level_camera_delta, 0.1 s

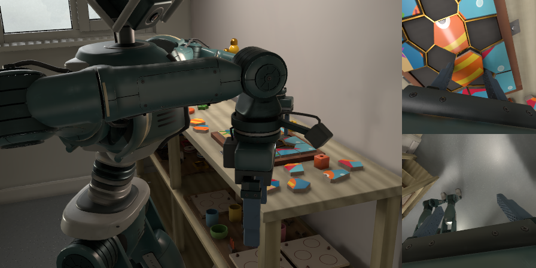R 70 337 598, 0 100 0, -21 0 -98, 110. L 242 535 1520, 1 100 -1, 93 -1 -36, 61. Base. Camera 597, -1 33 94, 100 3 0

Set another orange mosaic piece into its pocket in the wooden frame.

R500500500 L500501500500500500497 B500500500
